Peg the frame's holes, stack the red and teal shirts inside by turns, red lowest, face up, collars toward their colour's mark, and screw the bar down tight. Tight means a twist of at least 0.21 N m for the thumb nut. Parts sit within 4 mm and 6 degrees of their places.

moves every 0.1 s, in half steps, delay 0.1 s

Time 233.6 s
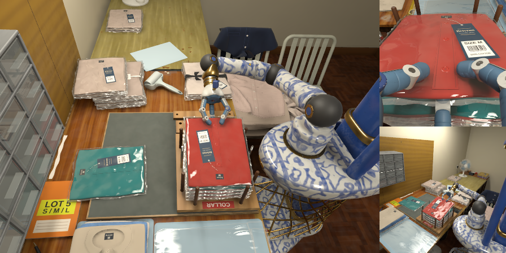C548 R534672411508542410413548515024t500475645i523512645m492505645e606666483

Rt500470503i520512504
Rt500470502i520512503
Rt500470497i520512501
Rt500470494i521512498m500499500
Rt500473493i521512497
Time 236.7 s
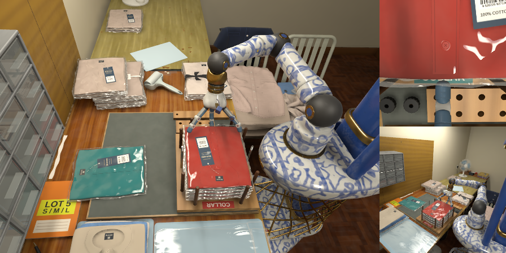C548 R533683418501595470411515543135t500392628i596554629m492505645e598630484

R496454499516500501500t500498499i501501499
R498442489521500501500i501502498
R498444487521500501500t500497498i501502498
R499464491513500500500
Ri502502498
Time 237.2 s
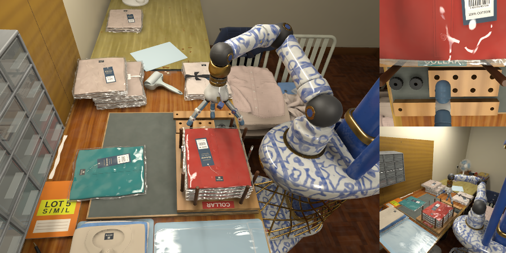C548 R533671418500599486411507545137t500389627i595555629m492505645e595618480

hold
Ri502501498
Rm491505502
Rm490505500
Rm490506500
Rm489506500
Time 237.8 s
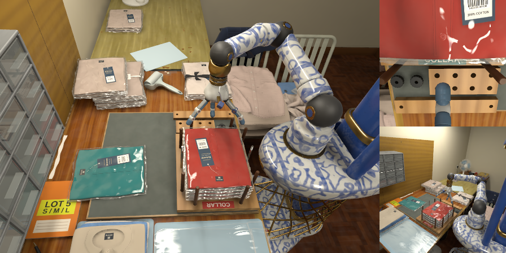C548 R533670418501599486411507545142t500389626i596556628m487508646e594616479

Rm487508501
Rm488507501
hold
hold
hold
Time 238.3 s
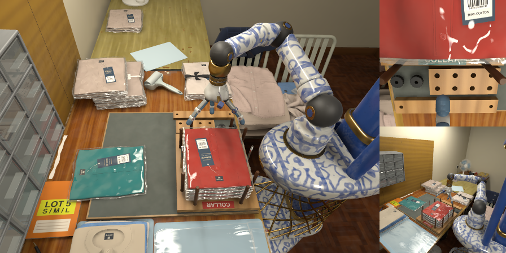C548 R533670418501599486411507545142t500389626i596556628m471517646e594616479

hold
R473476480496512501500m499500500
R443456457491526501500
R421468441487536502500
R409490433482542502500
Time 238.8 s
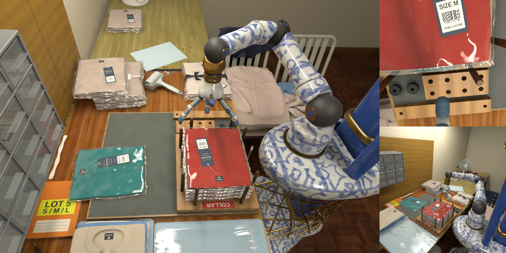C548 R524665412498598482417509556142t500389626i596556628m469518646e589614476

R404500429482546504500e435508463
R403502426481546506500
R403502426482546511500
R405502427483546511500
R405502427483546513500
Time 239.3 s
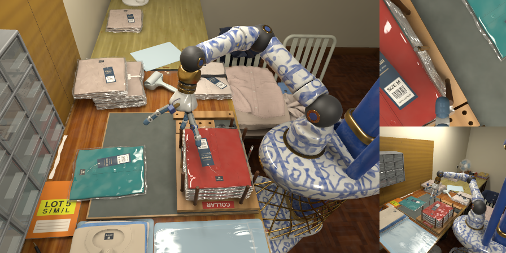C548 R497665393483594470447517583142t500389626i596556628m469518646e572614464

R403502426484546516500
R405502427486546516500
R405502425486546516500
R405500425488546517500e452494424
R403500424489548520500e453496414
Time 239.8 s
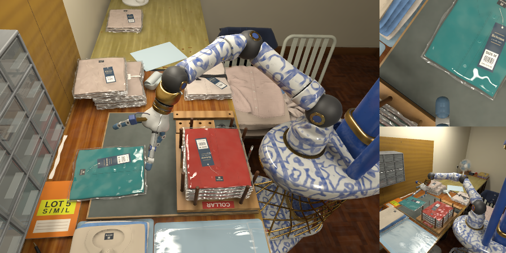C548 R470665373459586470484525595142t500389626i596556628m469518646e558611448

R403502424491548520500e455498402
R406502423493546521500e456506388
R406506423495544521500
R412516430497542520500
R432544447499534516500
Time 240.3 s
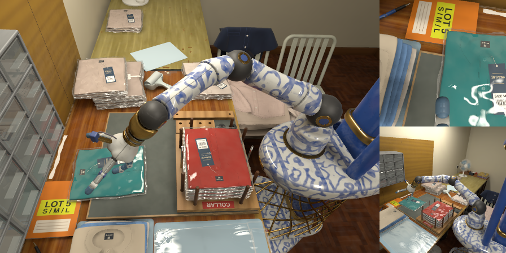C548 R446665356439577485516532593142t500388626i596556628m469518646e545614419

R457566466500522513500
R480548485499510508500
hold
R499502502
hold
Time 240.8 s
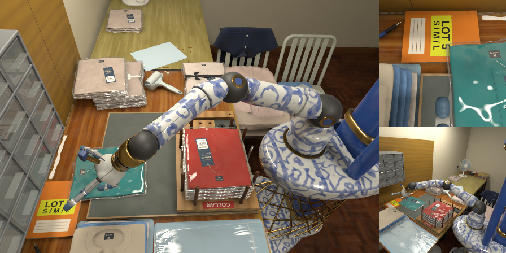C548 R435675348430572495530535589142t500388626i596556628m469518646e540622403

R498508499
R494538500
R486570497
R482584496
R486582497
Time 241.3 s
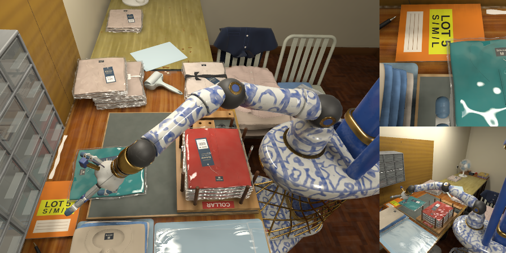C548 R433683347431572495530535589142t500388626i596556628m469518646e539627401

R492570499
R497552501
R501534511
R499518521
R498506535
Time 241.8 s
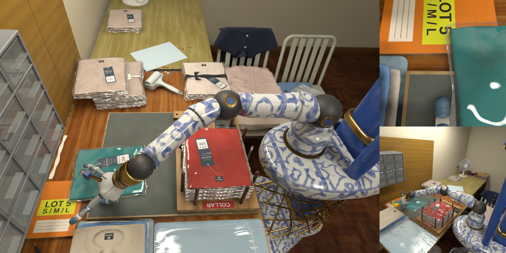C548 R431701349430572495530535589142t500388626i596556628m469518646e538636398

R496500549
R495500558500502500500m501502501e501496547
R496500560m501503501e500500549
R496500560m502504501e503492546
R494500559m502504500e507490542
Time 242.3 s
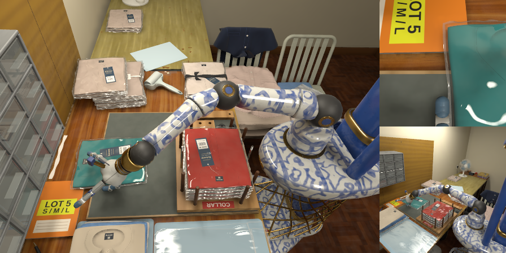C548 R430701362430572496530535589142t500388626i596556628m469518647e538635409

R495498558e507494542
R495498558
R494498559m499500499
R494500559m498498499
R496500560m497496499
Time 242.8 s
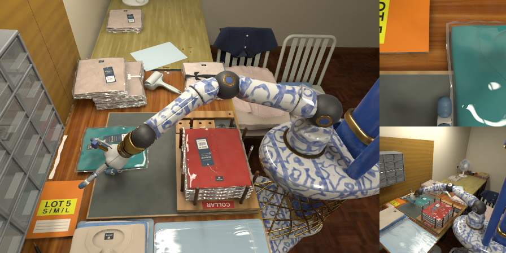C548 R429701379430572496530535589142t500388626i596556628m470519647e540634420

R497500558m497496499
R497500558m499498500
R495500558m501501501
R496500556m504505502
R496500549m506508502
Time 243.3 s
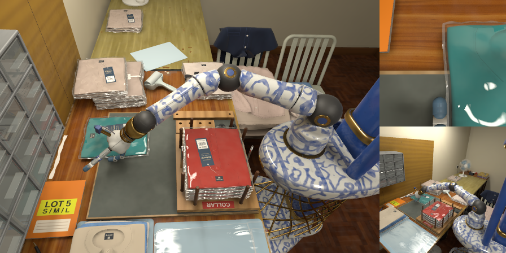C548 R428701394430572496530535589142t500388626i596556628m467515646e542633429

R496500541m507509501
R497500533m506508500
R498498529m502503499
R500494525m497497498
R501476511m492491497
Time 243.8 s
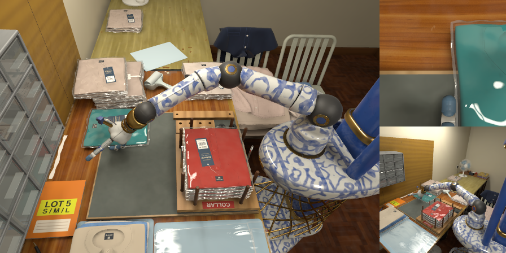C548 R428701405430572496531535589142t500388626i596556628m474524647e544634435

R503458497501498498500m489488496
R521450513502498488500m495495499
R543450542503498478500m501501502e520470534
R565472571503498465500m504505503
R578496586502498456500
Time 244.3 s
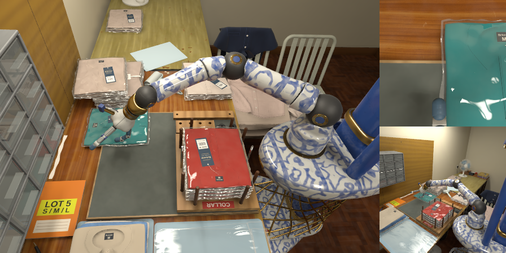C548 R435690411439579497533529590142t500388626i596556628m466515646e547627440

R585508591504496453500
R586510593504496453500
R586510593506496451500
R580510587505496453500
R549506553504498470500
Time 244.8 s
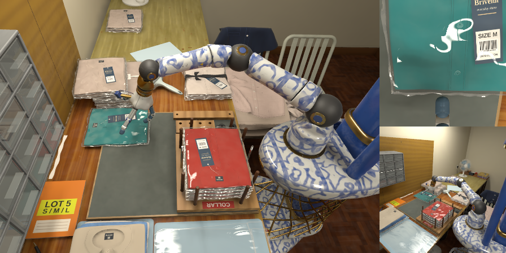C548 R459693436477597498539511592142t500388626i596556628m469518647e553625449

R519502519
hold
hold
Rm508496500
Rm510494502
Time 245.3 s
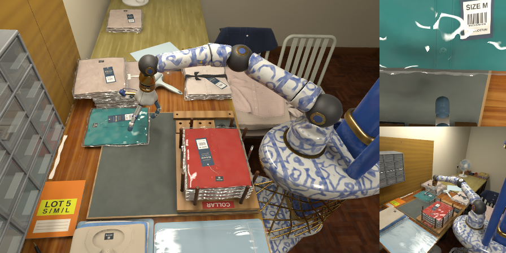C548 R463693440485599499539506592142t500388626i596556628m469518647e553626449

Rm511494501
Rm512493499
Rm510495498
hold
hold
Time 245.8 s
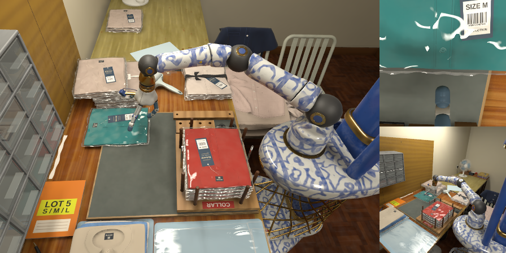C548 R463694440486599499539506592142t500388626i596556628m485509647e553626449

hold
hold
R508526509488494498500
R513550517477488494500
R514556522473486493500
R512548515475488493500
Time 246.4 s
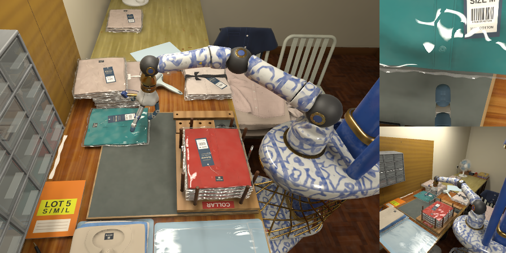C548 R465699442488599490535513593142t500388626i596556628m486508647e553631451

R507532511473494497500
R502518507473498504500
R502508507472500507500i501501498
R502506507467502510500i501502498
R501504504466504512500
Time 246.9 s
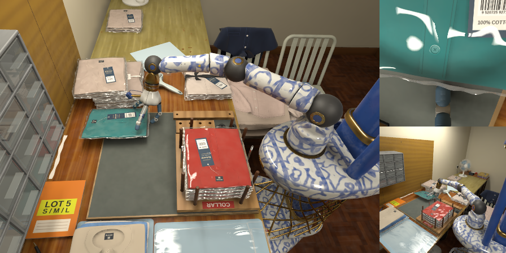C548 R466706444488593466529536589142t500388626i597556627m486508647e554641454

R499504502468506512500i502503497
R491506495475516511500i501504497
R484506486483526507500i500505497
R479504480487532506500i499504499
R479506480487532506500i498505500
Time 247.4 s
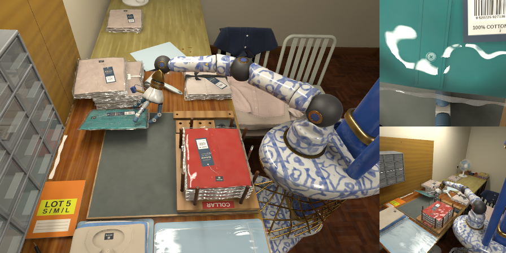C548 R464705444472582450531557576142t500388626i599556626m486508647e563647464

R482502485482528509500i497504501
R487496489476524513500i493500505
R492492493471520517500i496500503
R495490496471516517500i496498504
R499494496480508510500i495496505
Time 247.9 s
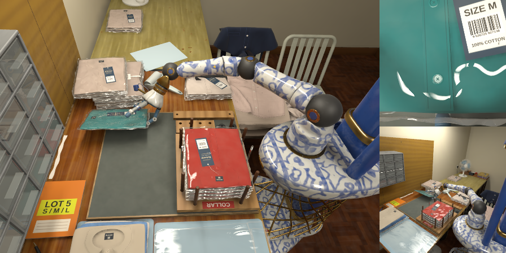C548 R459704441450571450541570559142t500388626i600560623m487508647e572651471

R499500496489502502500i495496505
R500502494i495496505
Ri494498504
R501502490499498497500i494500504
R500498487515498501500i494502503
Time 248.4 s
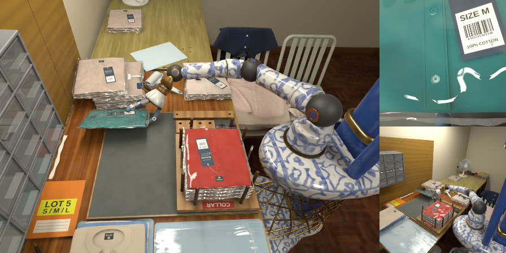C548 R458703442441561447538578549142t500388626i598554627m487508647e575655473

R501496484532498505500i496505500
R501492484540498505500i499506498m500499500
R501490490542498506500i504505495
R501492490544498507500i506502495m501498500
R501492490544500509500i508498495m502497500e483408475
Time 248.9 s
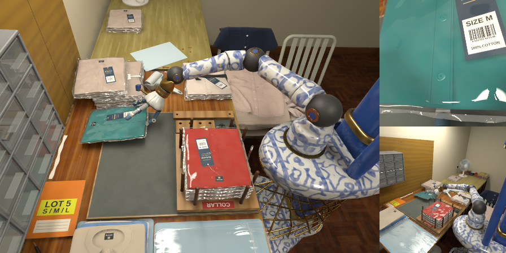C548 R458702439439572466535562570142t500388626i594559628m486508647e574640473

R501488492548500514500i505497497e481398462
R503484492546500520500i501498500m502498499e485406459
R503474492528500531500i498499502e512476502
R500466494507498541500i499500501m502500498e545562554
R497466501497500535500m501502498e543578553
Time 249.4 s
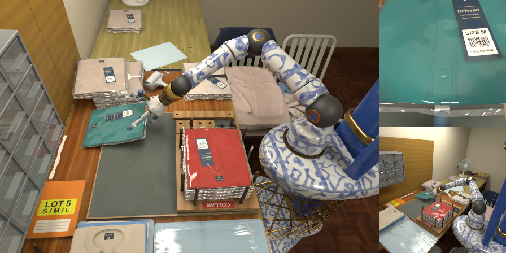C548 R458698438428569494527536589142t500388626i599556626m487506647e572620468

R497478503497502520500m500503498e526546528
Rm498504500
Rm497503501
Rm497501503
Rm499498503
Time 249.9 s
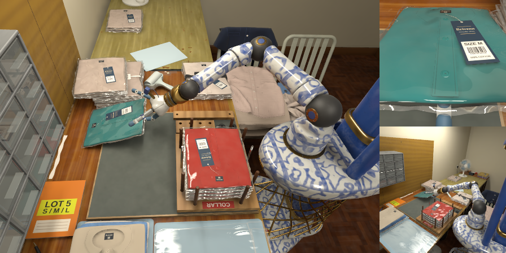C548 R458693437417556493520541589142t500388626i598556627m486510646e578630475

Rt500502502i499500501m498497502
Rt500513511i488494511m498499499
R500500500t500525518i482490515m499501498
Rt500521514i482490514m498502498
Rt500528514i480488513
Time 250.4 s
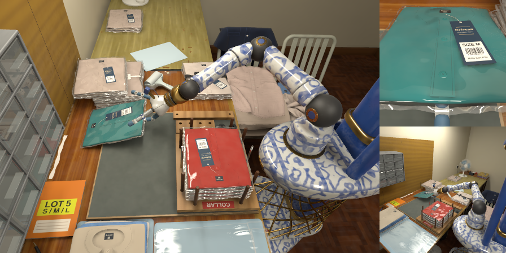C548 R458693437417556493520541589133t500401636i589551635m481510648e578631475

Rt500529510i479488510m508496498
Rt500526508i479488509m512494499
Rt500518503i479488506
Rt500513500i483490503
Rt500511499i487493501
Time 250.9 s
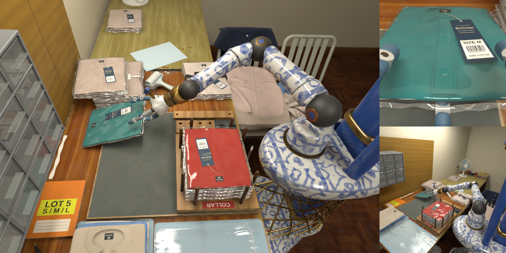C548 R458693437417556493520541589083t500438652i562536650m487508647e578631475

Rt500512497i490494499
Rt500513496i492495499
Rt500513495i492495498
Rt500508497i492496498
R498492499499500508500i493496497
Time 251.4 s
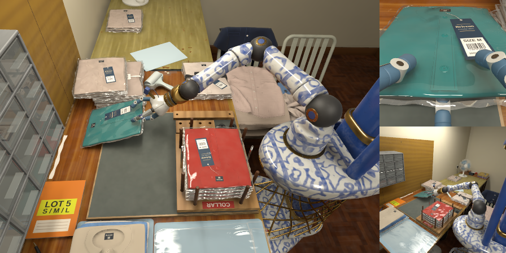C548 R458693437417556493520541589050t500460648i541524651m491506647e578631475

R494482498498500518500i493496497
R496484501498500518500i494497497
R498492499
hold
hold
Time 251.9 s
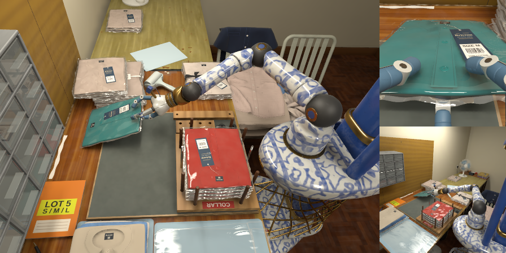C548 R457690437412547493516543589040t500464647i532519647m491506647e581639477

Rt500504500i497498500m505497498
Rm517490489
Rm517490488
Rt500504500i497498500
Rt500506499i495498500m513492490
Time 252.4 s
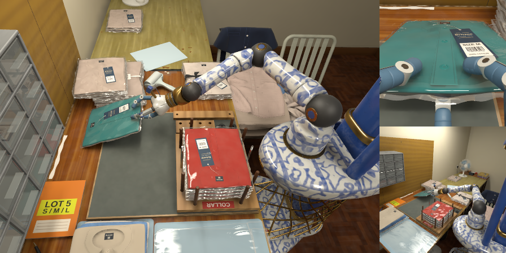C548 R457690437412547493516544589034t500466647i530516647m495503645e581639478

Rt500508498i492499499
Rt500509498i490500499
Rt500510498i489501498
Rt500511497i488501497
hold
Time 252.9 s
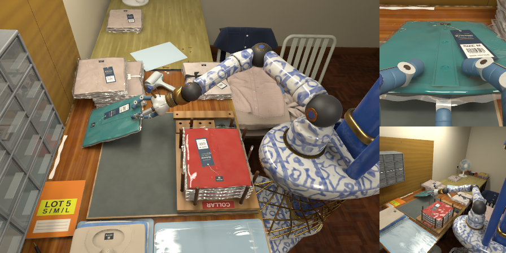C548 R457690437412547493516544589031t500469647i528516647m495504645e581639478

hold
R502454501501500490500
R502408501501500477500e487334458
R503392499502500475500e489308428
R500396500503500478500e497336416
R499392502503502478500e505394436
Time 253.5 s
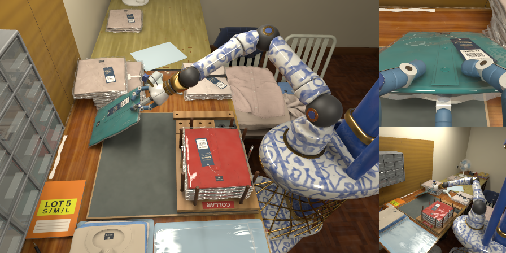C548 R457678438417555493520541589029t500470646i527517647m494505644e579612470

R501388498501502477500t500497501i501500500
R503390497500500475500t500494501i501500499
R503390497500500475500t500493500
R509388492501502477500i497504498
R517388489501506477500t500500499i494507498
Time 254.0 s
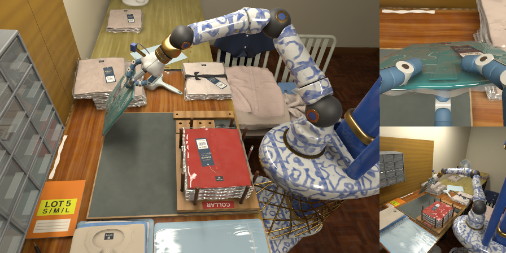C548 R458646438432573495530533589032t500465647i531513647m497502643e579596459

R524386485501510479500t500505499i491510499
R531386479500514481500
R544392471501522484500
R557404463501532485500
R573430449499542489500
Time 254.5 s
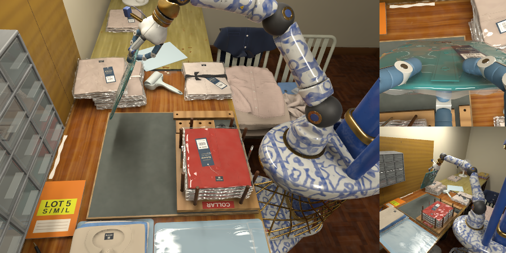C548 R465615433446584502545526585033t500465647i529517646m497503643e576586445

R587460439498552493500
R595484431499560496500
R597496428499564496500
R597502426499564497500
R597504428501562498500
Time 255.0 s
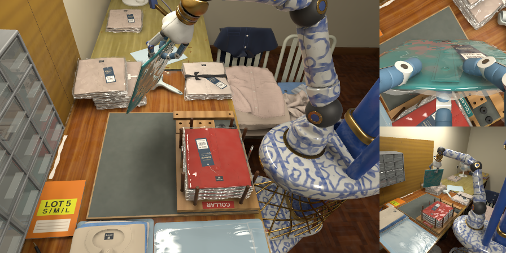C548 R489604416457587524580524554033t500465647i529517646m496504643e589570428

R599502428501562498500
R597502426499564497500
R597502428499564497500
R596502429499564497500
R596502429500564500500
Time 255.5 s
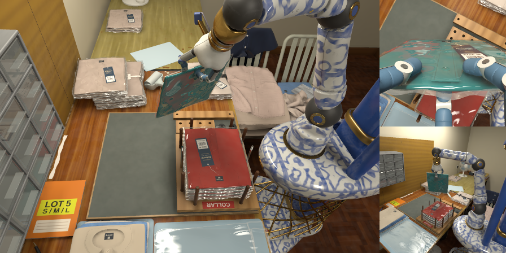C548 R515605395477588542597525501033t500465647i529517646m496504643e597563411

R596502429500562500500
R567500451501546498500
R527500482
Rt500505500i498498500
Rt500507500i497497501
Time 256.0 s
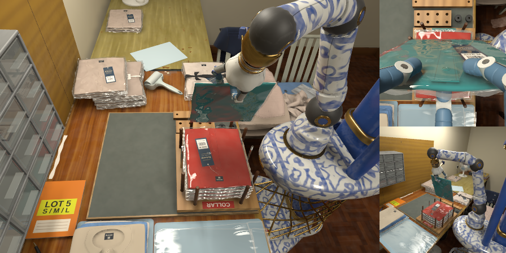C548 R535605380496588547589525461033t500465647i529517646m496504643e597563405

R499502502t500509500i495497501
R496534507499498502500t500510499i491499500e508496509
R491578514500494506500t500510497i487501498
R491590526t500508496i485504496
R493574538503498503500
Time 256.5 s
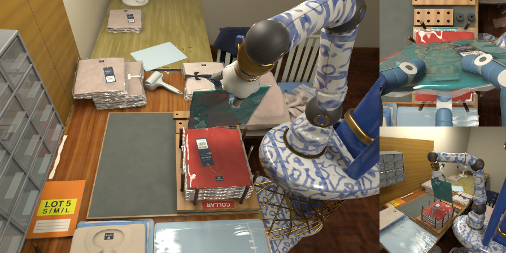C548 R534613382494588547589526463029t500470648i530514648m497504643e599562406

R495558532509498503500
R499550508516500501500t500497500i500501499
R503548467523500501500t500494501i500502498
R504554434528500503500t500492501i498503497
R505564419530500504500t500494501i493507497
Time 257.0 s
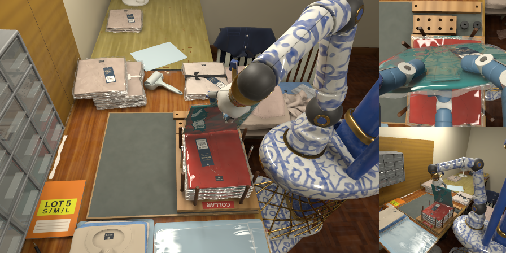C548 R534630385492582557589532467031t500468646i532513647m498503642e594564406

R505574419532500505500t500499500i487509497
R504582427532500505500t500505500i483509499e427560399
R503590436530502504500e457558384
R502590450528502503500e475558388
R500590464526500505500e487558396
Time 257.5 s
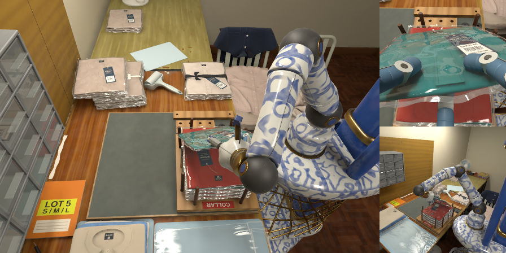C548 R535646366490563577589541478035t500465647i534515646m501504641e571579383

R500586477524500504500e495556410
R500578483522500503500t500502499i494500500e500556420
R498554493514500503500t500504498i493497500e503538448
R496524501t500507498i495494500
Rt500510497i494494499
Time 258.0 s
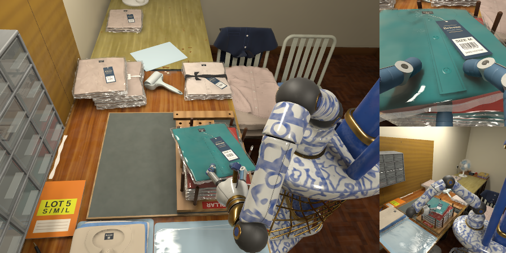C548 R535668357489542590587547488034t500465647i528517647m495506644e569594360

R499500502498500499500t500512497
Rt500515497i494499498
Rt500509498i505503500m506495496
Rt500471501i518510502m500499500
Rt500475502i521512503
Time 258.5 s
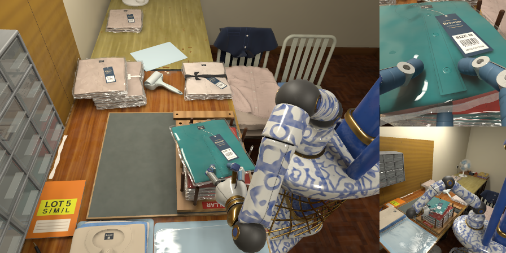C548 R535669357489542590587548488031t500468647i527513647m495507645e569594360

Rt500469499i521512501
Rt500469493i521512498
Rt500470491i521512496
Rt500477492i521512494
Rt500485494i520512492
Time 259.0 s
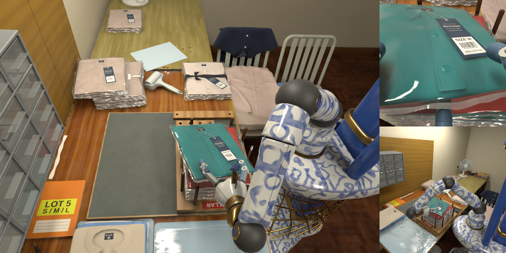C548 R535669357489542590587547488087t500420643i559531648m494506645e569594360

Rt500490496i520512490
Rt500492497i516510491
Rt500493497i512507493
Rt500493497i508505495
Rt500493497i506504496
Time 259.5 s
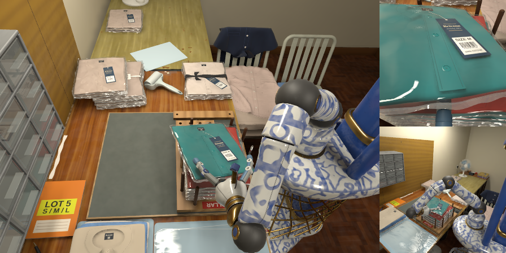C548 R535669357489542590587547488120t500402636i586547636m494506645e569594360

Rt500494496i506504496
R499508504484502497500t500493495i505503496
R498520506462504493500t500493494i505503496
R497526508449506493500t500496496i505503496
R497528508447506494500
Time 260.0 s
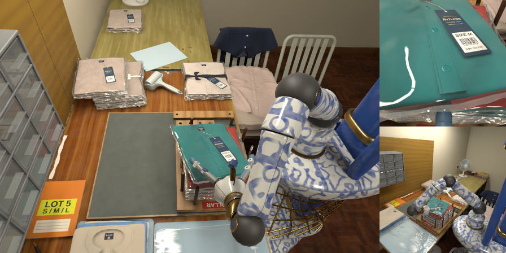C548 R535671357491550586588545483133t500392630i594552631m494506645e569591365

R497520503463506496500
R499506502484502497500
R500500500496500499500
hold
R500500500
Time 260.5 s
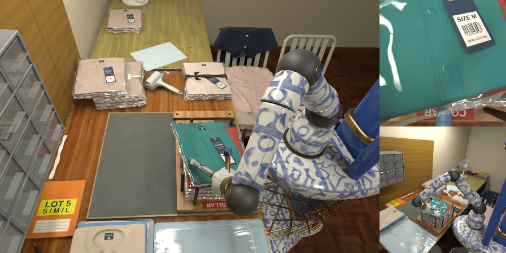C548 R535677358496574567588534468138t500389627i598555627m494505645e570584374

R500504500484500499500
R501508503459500496500
R501510509446500496500
R500514506444500498500
R500512494457500496500t500503503
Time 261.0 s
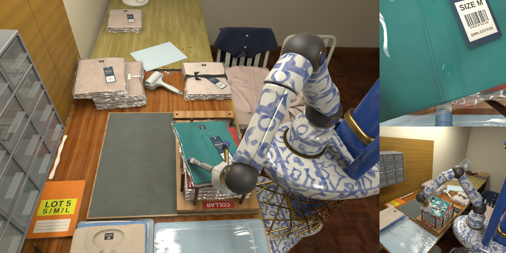C548 R535679358497588547589524461139t500388626i598555627m494505645e573577384

R503508480479500495500t500506505
R501510466490500492500t500509507
R502510463492500491500t500511508
R503508467493500489500t500511508
R503504472491498489500t500511508
